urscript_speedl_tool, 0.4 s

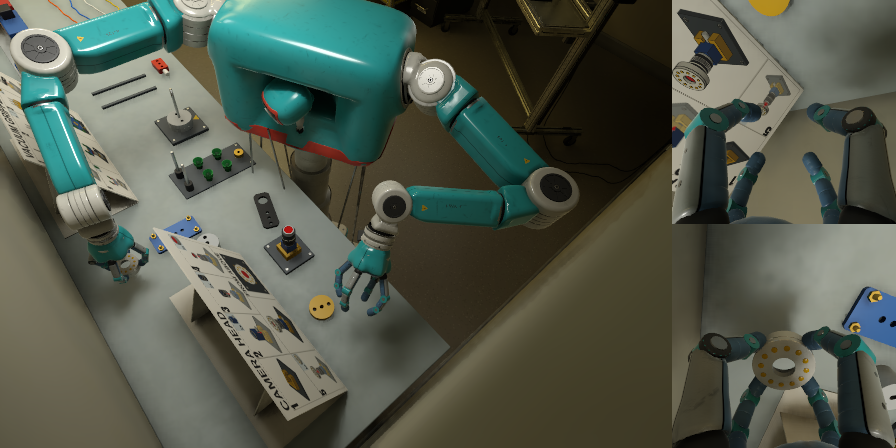R -404 841 430, -1 100 -1, 97 1 23, 49, tips 0 -31 123, 31 0 123, 0 32 123, -32 0 122. L 100 753 323, -23 77 -59, 60 59 54, 59, tips 0 37 123, 36 0 122, 0 -36 123, -36 0 123. Base. Camera 920, 7 83 56, 100 -8 0

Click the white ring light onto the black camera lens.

speedl(in_tool([0.089, 0.141, -0.105, 0.19, -0.34, -0.42]), a=5) # right
rq_move(187) # right
set_thumb([0.000, 0.006, -0.003]) # right
set_index([-0.008, 0.000, -0.003]) # right
set_middle([0.000, -0.005, -0.003]) # right
set_ring([0.005, 0.000, -0.003]) # right
speedl(in_tool([0.000, 0.000, 0.000, 0.00, 0.00, 0.00]), a=5) # left
rq_move(134) # left
set_thumb([0.000, 0.000, 0.000]) # left
set_index([0.000, 0.000, 0.000]) # left
set_middle([0.000, 0.000, 0.000]) # left
set_ring([0.000, 0.000, 0.000]) # left
set_base([0.000, 0.000, 0.000])
